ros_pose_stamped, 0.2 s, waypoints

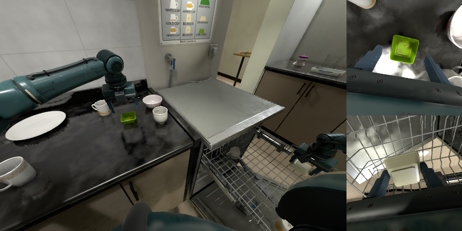R 256 -707 687, 4 -20 -98, 96 27 -1, 66. L 594 83 939, 25 3 -97, 11 -99 -1, 91. Base. Head -14 37. Camera 114 -21 1226, 78 -19 -60, -24 -97 0
right_pose: {position: {x: 0.2556, y: -0.7065, z: 0.6866}, orientation: {x: 0.601, y: 0.793, z: -0.068, w: 0.078}}
right_gripper: {position: 0.0665}
left_pose: {position: {x: 0.5936, y: 0.0834, z: 0.9387}, orientation: {x: -0.991, y: -0.055, z: -0.125, w: 0.010}}
left_gripper: {position: 0.0911}
base: {forward: 0.0000, left: 0.0000, turn_left: 0.000}
head: {pan: -0.245, tilt: 0.645}

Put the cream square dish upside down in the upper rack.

right_pose: {position: {x: 0.2555, y: -0.7180, z: 0.6411}, orientation: {x: 0.603, y: 0.791, z: -0.070, w: 0.081}}
right_gripper: {position: 0.0635}
left_pose: {position: {x: 0.5934, y: 0.0834, z: 0.9392}, orientation: {x: -0.990, y: -0.055, z: -0.126, w: 0.010}}
base: {forward: -0.0001, left: 0.0000, turn_left: 0.000}
head: {pan: -0.242, tilt: 0.645}
